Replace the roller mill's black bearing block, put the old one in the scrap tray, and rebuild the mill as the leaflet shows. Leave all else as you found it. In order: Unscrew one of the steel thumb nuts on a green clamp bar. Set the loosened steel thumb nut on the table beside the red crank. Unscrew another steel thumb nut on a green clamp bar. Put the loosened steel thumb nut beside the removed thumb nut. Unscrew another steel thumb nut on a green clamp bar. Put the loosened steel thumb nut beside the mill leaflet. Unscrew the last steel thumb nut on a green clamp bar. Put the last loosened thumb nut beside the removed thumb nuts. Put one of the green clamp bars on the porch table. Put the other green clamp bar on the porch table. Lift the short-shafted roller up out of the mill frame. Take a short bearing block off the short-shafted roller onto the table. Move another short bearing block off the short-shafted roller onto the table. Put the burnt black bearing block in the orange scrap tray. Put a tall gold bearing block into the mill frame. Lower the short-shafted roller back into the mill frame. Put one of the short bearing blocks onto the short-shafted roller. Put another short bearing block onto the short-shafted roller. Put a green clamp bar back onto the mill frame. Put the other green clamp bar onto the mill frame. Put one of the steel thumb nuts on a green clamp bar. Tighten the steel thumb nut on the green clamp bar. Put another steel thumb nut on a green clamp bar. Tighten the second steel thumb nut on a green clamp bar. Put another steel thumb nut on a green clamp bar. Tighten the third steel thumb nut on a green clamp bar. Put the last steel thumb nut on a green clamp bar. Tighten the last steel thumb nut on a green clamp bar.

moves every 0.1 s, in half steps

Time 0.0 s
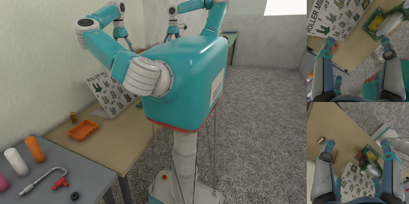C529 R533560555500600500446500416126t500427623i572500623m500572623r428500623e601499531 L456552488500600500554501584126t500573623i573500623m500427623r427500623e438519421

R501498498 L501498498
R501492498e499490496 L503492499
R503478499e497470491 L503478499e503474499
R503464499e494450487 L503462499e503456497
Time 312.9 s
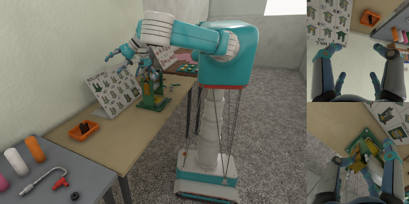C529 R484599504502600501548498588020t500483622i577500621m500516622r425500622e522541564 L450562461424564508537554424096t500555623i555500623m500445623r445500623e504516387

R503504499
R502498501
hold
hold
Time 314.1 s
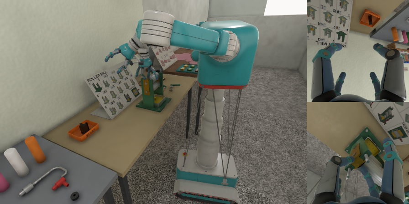C529 R484599504502600501548498588024t500480622i577500621m500518622r425500622e522541564 L450562461424564508537554424096t500555623i555500623m500445623r445500623e504516387

Rm500504500
R503498499t500498500i502500499m500504500r497500499
hold
Ri503500498r497500498
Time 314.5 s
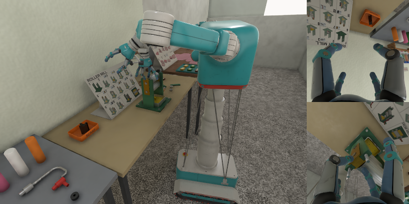C529 R484599504502600501548498588031t500478622i578500621m500522622r423500621e522541564 L450562461424564508537554424096t500555623i555500623m500445623r445500623e504516387

Ri507500496m500502501r493500496
Rt500499501i511500493m500502501r490500494
Ri511500493m500502501r491500495
Rm500502501r493500496
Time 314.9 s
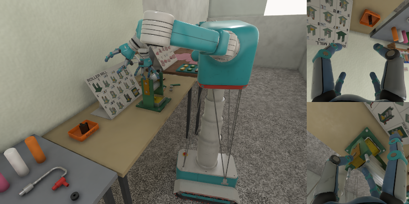C529 R484599504502600501548498588032t500477623i589500614m500523622r414500616e522541564 L450562461424564508537554424096t500555623i555500623m500445623r445500623e504516387

R502492501t500499500m500502501r495500497
R502476501m500503501r496500498
R503458505i502500498m500501500r496500497
R506444514i504500497r496500497
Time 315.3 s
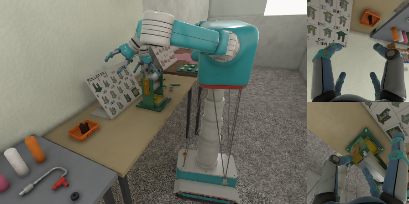C529 R484593505502600501548498588035t500476623i592500612m500525623r408500612e522539565 L450562461424564508537554424096t500555623i555500623m500445623r445500623e504516387

R507446536499498502500i504500497r497500497
R513470571i503500497r496500496
R515492597t500496500m500504500r497500497
R517502609i501500499r496500496
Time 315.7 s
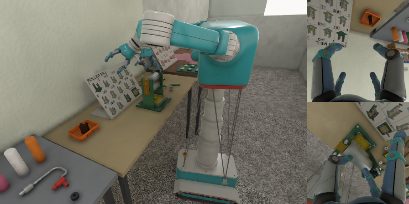C529 R487588521501600500547499588039t500474623i593500611m500526623r408500613e524535579 L450562461424564508537554424096t500555623i555500623m500445623r445500623e504516387

R517502609i502500498
R517502609i502500498m500502500
R517502609500500500500t500499500i503500497
R516502608
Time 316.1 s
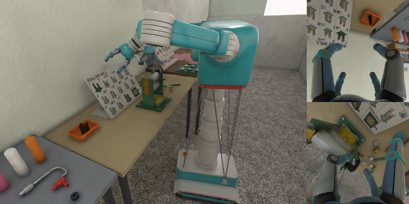C529 R491589544501600500547500588043t500472623i593500612m500528623r408500612e533536599 L450562461424564508537554424096t500555623i555500623m500445623r445500623e504516387

R516504606500498500500i503500497
R517510604
R516524600
R513550588
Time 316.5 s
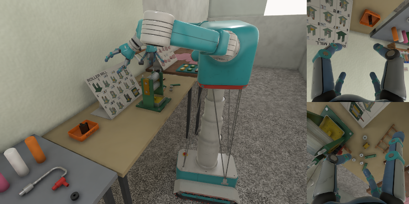C529 R494593567501600500546500589044t500471623i592500612m500529623r408500612e545537614 L450562461424564508537554424096t500555623i555500623m500445623r445500623e504516387

R509574570499500502500
R506590546
R503600528
R503606518
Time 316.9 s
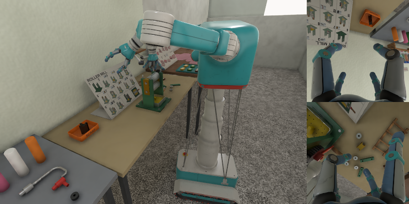C529 R496613576500600500546500589044t500471623i592500612m500529623r408500612e551546620 L450562461424564508537554424096t500555623i555500623m500445623r445500623e504516387

R501606515499498502500
R501604515
R502600513
R501590509
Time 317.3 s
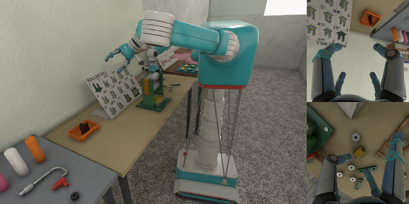C529 R496636579500600500545500589044t500471623i592500612m500529623r408500612e552557618 L450562461424564508537554424096t500555623i555500623m500445623r445500623e504516387

R501572504
R501546503
R502526501
hold
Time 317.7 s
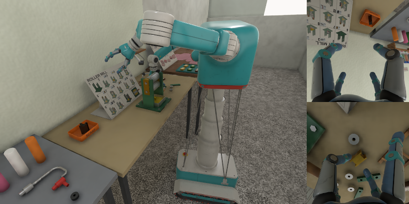C529 R496645580500600500545500589044t500471623i592500612m500529623r408500612e552564616 L450562461424564508537554424096t500555623i555500623m500445623r445500623e504516387

R503502499
hold
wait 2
R500512500t500501500i504500496m500499500
R499526502500502500500t500504499i503500497m500494498r497500497
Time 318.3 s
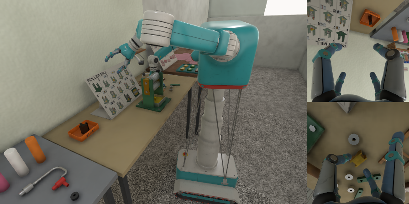C529 R496647580500600500545500589044t500471623i592500612m500529623r408500612e552565616 L450562461424564508537554424096t500555623i555500623m500445623r445500623e504516387

R502530501500504500500t500503500i504500496m500497500r496500496
R502524501t500502499m500497499
R502514501t500505498i502500498m500492498r498500498
Rt500501500i504500496m500499500r496500496
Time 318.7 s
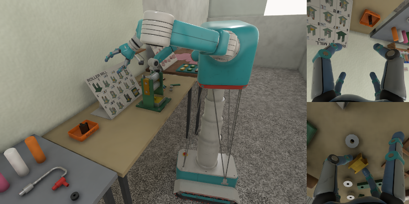C529 R496652580500600500547500588037t500475622i592500612m500525622r408500612e552568614 L450562461424564508537554424096t500555623i555500623m500445623r445500623e504516387

R500498500t500503500i503500497m500495499r497500497
Rt500500502i505500496m500501502r495500496
Rt500508501m500498501
Rt500503501m500498502
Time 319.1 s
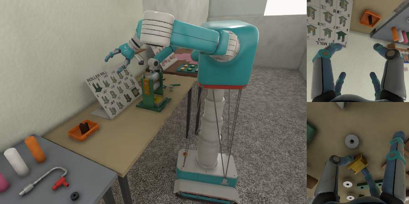C529 R496652580500600500547500588029t500478623i594500611m500521623r406500611e552568614 L450562461424564508537554424096t500555623i555500623m500445623r445500623e504516387

Rt500505500m500496500
Rt500503500m500495500
Rt500503499m500496498
Rt500506497i499500501m500491496r501500501
Rt500510495i495500504m500486493r505500504
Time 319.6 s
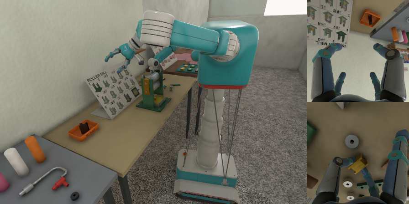C529 R496652580500600500547500588022t500483623i596500609m500518623r404500609e552568614 L450562461424564508537554424096t500555623i555500623m500445623r445500623e504516387

Ri493500506r507500506
hold
Ri495500504r505500504
Ri495500504r505500504
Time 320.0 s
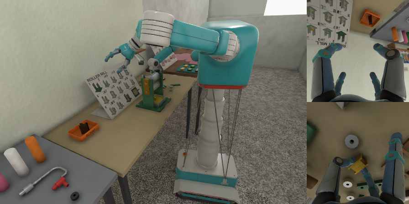C529 R496652580500600500547500588020t500484623i589500614m500518623r411500614e552568614 L450562461424564508537554424096t500555623i555500623m500445623r445500623e504516387

hold
hold
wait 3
R502496501
hold
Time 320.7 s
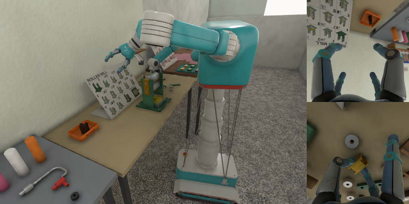C529 R496652580500600500547500588020t500484623i586500617m500518623r414500617e552568614 L450562461424564508537554424096t500555623i555500623m500445623r445500623e504516387

hold
hold
R501488498
R503480499
R502478501
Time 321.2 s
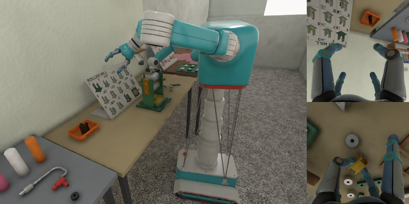C529 R496650580500600500547500588020t500484623i586500617m500518623r414500617e552567615 L450562461424564508537554424096t500555623i555500623m500445623r445500623e504516387

R502480501
hold
hold
R503498499
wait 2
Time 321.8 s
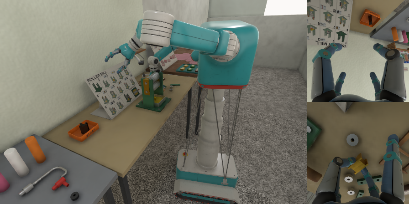C529 R496648580500600500547500588020t500484623i586500617m500518623r414500617e552565616 L450562461424564508537554424096t500555623i555500623m500445623r445500623e504516387

hold
R503478499
R503454499
R503426497
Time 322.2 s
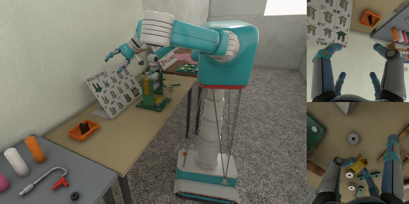C529 R496642580500600500547500588020t500484623i586500617m500518623r414500617e552563617 L450562461424564508537554424096t500555623i555500623m500445623r445500623e504516387

R504404493
R504390489
R507388485
R507388483
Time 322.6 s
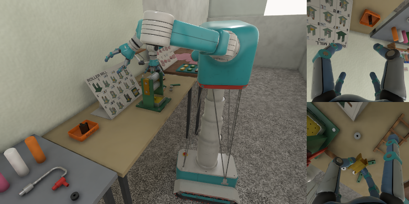C529 R497619577499600500547501588020t500484623i586500617m500518623r414500617e553552620 L450562461424564508537554424096t500555623i555500623m500445623r445500623e504516387

R506390481e496438505
R507390477499500502500
R508392469
R512404449
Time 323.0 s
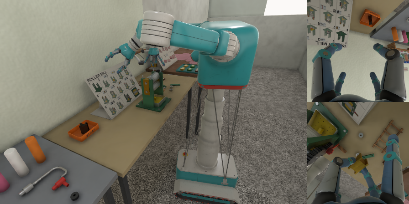C529 R498596571498600499547502588020t500484623i586500617m500518623r414500617e552540621 L450562461424564508537554424096t500555623i555500623m500445623r445500623e504516387

R515420429
R516444411
R516466398
R518484392
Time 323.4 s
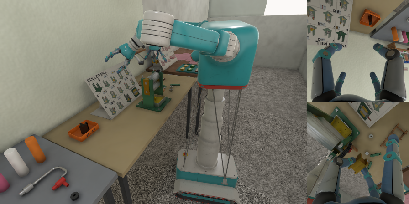C529 R500586554499600499547502588020t500484623i586500617m500518623r414500617e543535613 L450562461423564508537554424096t500555623i555500623m500445623r445500623e504516387

R519496395497500501500
R515520421
R509544452
R504546480
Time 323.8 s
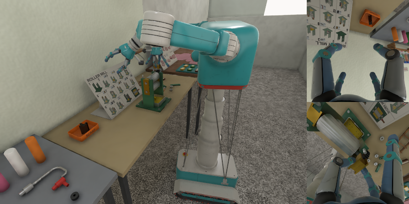C529 R502592536498600498547502588020t500484623i586500617m500518623r414500617e535537602 L450562461424564508537554424096t500555623i555500623m500445623r445500623e504516387

R502532494
R501516498
hold
R502498501
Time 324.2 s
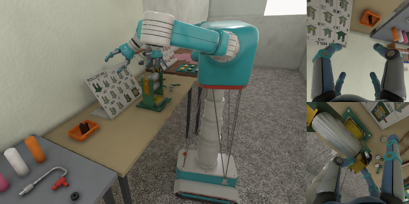C529 R502595536498600498547503588020t500484623i586500617m500518623r414500617e534540602 L450562461424564508537554424096t500555623i555500623m500445623r445500623e504516387

hold
hold
hold
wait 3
R500498500501500498500
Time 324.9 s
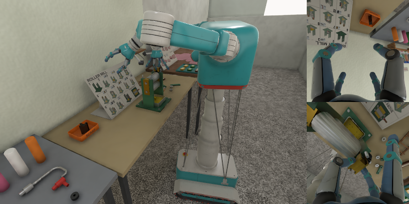C529 R502595536498600498547503588020t500484623i586500617m500518623r414500617e534540602 L450562461424564508537554424096t500555623i555500623m500445623r445500623e504516387

R498500499501502496500
hold
hold
hold
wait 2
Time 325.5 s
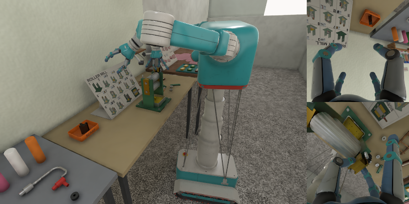C529 R502595536500600498548501588020t500484623i586500617m500518623r414500617e534540601 L450562461424564508537554424096t500555623i555500623m500445623r445500623e504516387

hold
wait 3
R502500501
R502500501500498500500
R503500499
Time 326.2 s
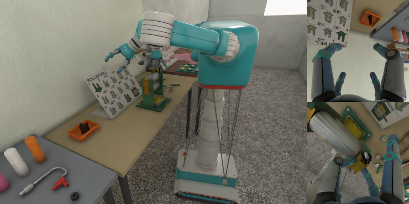C529 R502596536500600498547501588020t500484623i586500617m500518623r414500617e534541601 L450562461424564508537554424096t500555623i555500623m500445623r445500623e504516387

R501500498
R501502498
R502502501
R502502501
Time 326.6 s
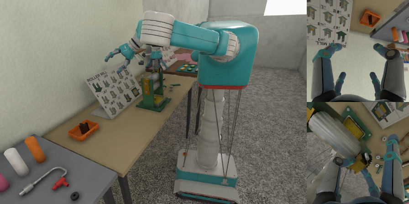C529 R502597536500600498547501588020t500484623i586500617m500518623r414500617e534541601 L450562461424564508537554424096t500555623i555500623m500445623r445500623e504516387

R503504499
R503504499
R503506499
R502506501
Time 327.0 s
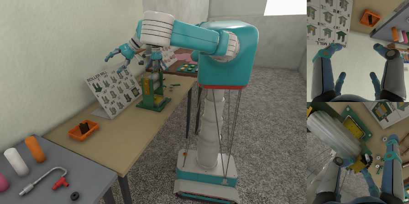C529 R502598536500600498547502588020t500484623i586500617m500517622r414500617e534542601 L450562461424564508537554424096t500555623i555500623m500445623r445500623e504516387

R502506501
R503498499
R503496499
hold
